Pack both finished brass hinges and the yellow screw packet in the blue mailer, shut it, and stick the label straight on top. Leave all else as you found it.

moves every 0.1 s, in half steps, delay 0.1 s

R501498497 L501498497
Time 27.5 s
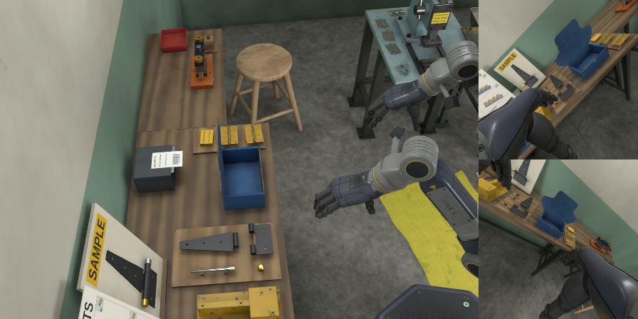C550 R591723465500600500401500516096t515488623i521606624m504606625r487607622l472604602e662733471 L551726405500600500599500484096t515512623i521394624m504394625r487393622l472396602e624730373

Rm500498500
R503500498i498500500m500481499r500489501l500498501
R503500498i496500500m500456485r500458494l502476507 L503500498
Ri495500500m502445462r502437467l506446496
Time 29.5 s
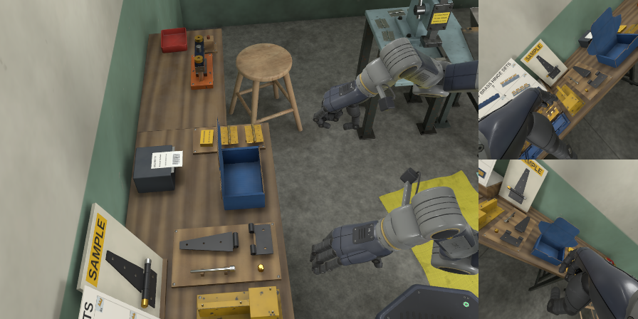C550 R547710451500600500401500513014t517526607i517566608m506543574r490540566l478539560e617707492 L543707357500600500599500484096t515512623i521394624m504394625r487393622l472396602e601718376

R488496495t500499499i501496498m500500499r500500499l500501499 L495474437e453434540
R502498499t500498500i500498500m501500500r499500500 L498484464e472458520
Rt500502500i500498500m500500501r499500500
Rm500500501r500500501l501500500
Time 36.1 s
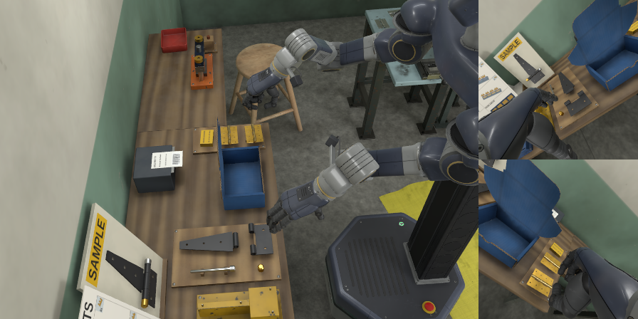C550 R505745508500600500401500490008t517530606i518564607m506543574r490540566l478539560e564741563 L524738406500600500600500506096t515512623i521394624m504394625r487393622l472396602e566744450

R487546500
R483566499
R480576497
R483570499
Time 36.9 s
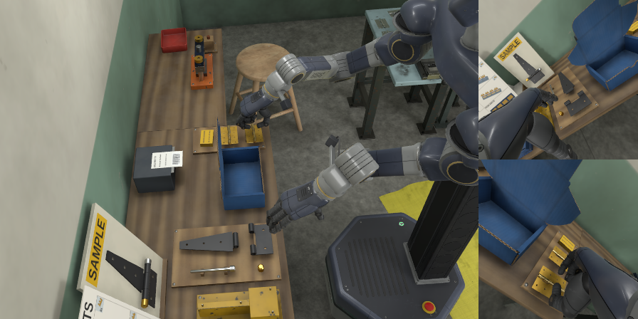C550 R499766508500600500401500490008t517530606i518564607m506543574r490540566l478539560e572751561 L524738406500600500600500506096t515512623i521394624m504394625r487393622l472396602e566744450

R501498498
R501500498
R500512500
R500524500
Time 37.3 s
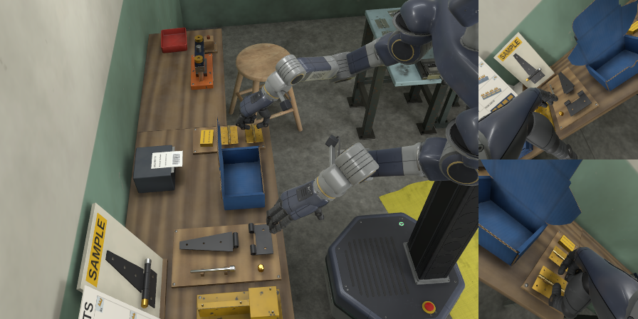C550 R498767507500600500401500490008t517530606i518564607m506543574r490540566l478539560e573752561 L524738406500600500600500506096t515512623i521394624m504394625r487393622l472396602e566744450

R502528499
R502526499
R502522499
R502516499
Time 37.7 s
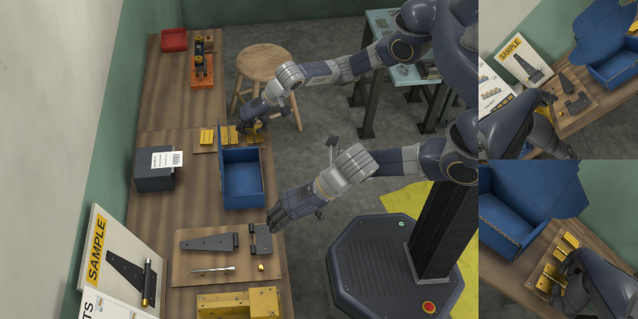C550 R498772508500600500400500490008t517530606i518564607m506543574r490540566l478539560e575754560 L524738406500600500600500506096t515512623i521394624m504394625r487393622l472396602e566744450

R502508499
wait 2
Rt501499500i500501501
Rt500504500i500497501
Rt500505500i500496501
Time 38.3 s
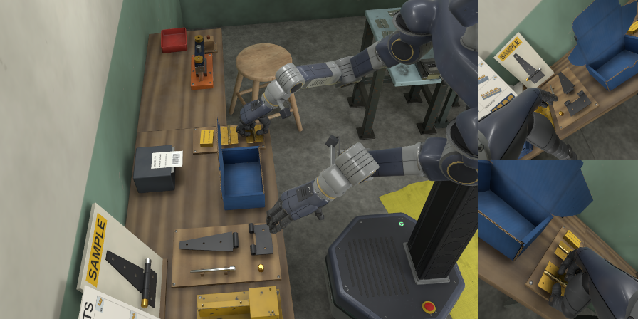C550 R498773508500600500401500490008t517530606i518563607m506543574r490540566l478539560e577755559 L524738406500600500600500506096t515512623i521394624m504394625r487393622l472396602e566744450

Rt500504500i500496500
Rt500502500i500495500
Rt500501500i500495500
Rt500502500
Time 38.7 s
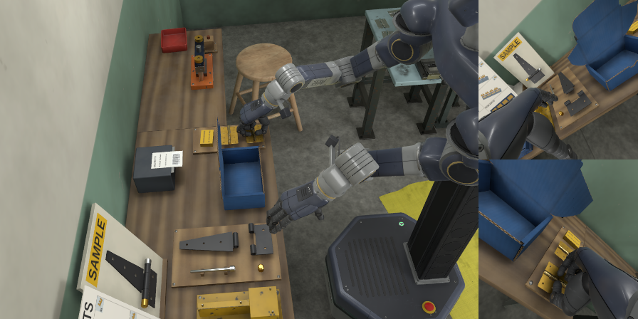C550 R498773508500600500401500490001t517535606i518558607m506543574r490540566l478539560e577755559 L524738406500600500600500506096t515512623i521394624m504394625r487393622l472396602e566744450

Rt500497500i500496501
R502502499i500496500
Ri500496500
Rt500502499i500500499
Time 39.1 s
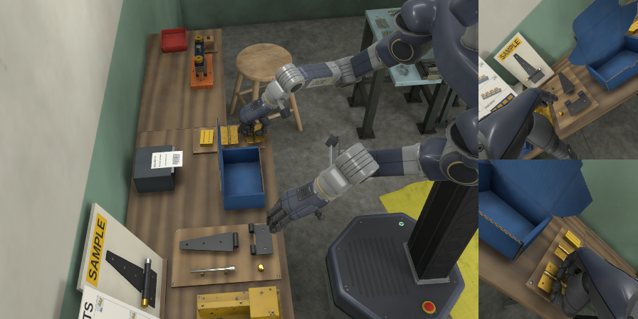C550 R498773508499600500400499490000t517533606i519554608m506543574r490540566l478539560e577755559 L524738406500600500600500506096t515512623i521394624m504394625r487393622l472396602e566744450

Rt501505499i501498499m500500498r500500498l501501498
Rt501505498m500500497r500500497
Rm500500497r500500497l501500497
Rt500504499i500497499m500500497r500500497l500500498
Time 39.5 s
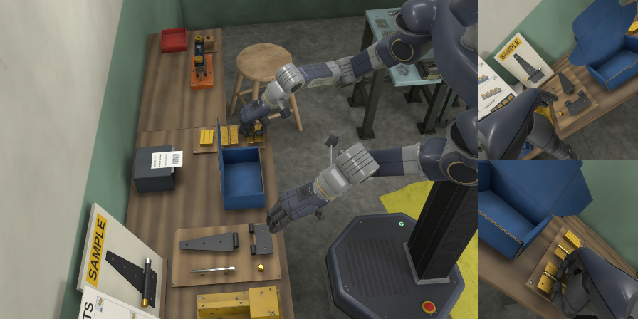C550 R498773508500600500400500490000t518535606i520553607m506543572r490540564l479540558e577755559 L524738406500600500600500506096t515512623i521394624m504394625r487393622l472396602e566744450

R501498498m500500497r500500497l500500498
R502484499t500505498i500496498m500500497r500500497l500500498
R502462499t501506498i501495498m500500497r500500497l500501498
R503432497500498500500t501507497i501494497m500500497l500501498
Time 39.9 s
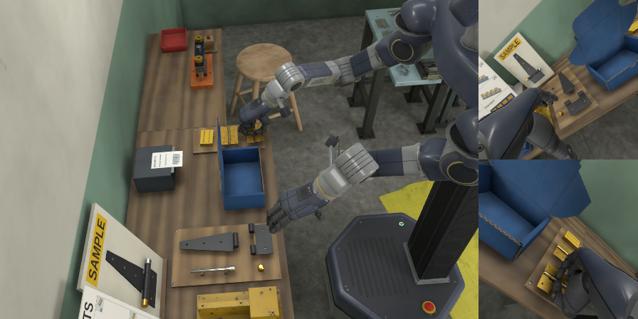C550 R498770508500600500400500490000t517535606i519553608m506543568r490540560l479540555e575753560 L524738406500600500600500506096t515512623i521394624m504394625r487393622l472396602e566744450

R503416489502490501500m500500497r500501497l500501498e450452513
R497424468507466502500
R493446448510440505500i501493496m500501498l500501498
R492466438512428507500m500501498r500501499
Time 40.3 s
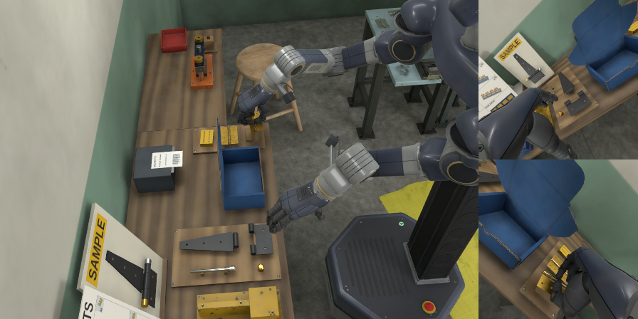C550 R497755502497600504406499466000t517535607i519553608m506544565r490541558l478541552e565744562 L524738406500600500600500506096t515512623i521394624m504394625r487393622l472396602e566744450

R493480433512426507500
R493488427511426507500
R493494421509426508500m500501499r499501499e464472477
R492502411505426511500e461472468
